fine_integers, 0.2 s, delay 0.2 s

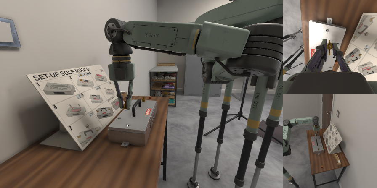R 698 -22 938, 0 0 -100, 88 -47 0, 15. Base. Camera 826 409 1109, -40 -87 -29, -90 43 -4
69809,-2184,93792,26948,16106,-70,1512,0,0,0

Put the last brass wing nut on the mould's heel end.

70810,1142,89687,26992,16135,17,43,-12,-6,0
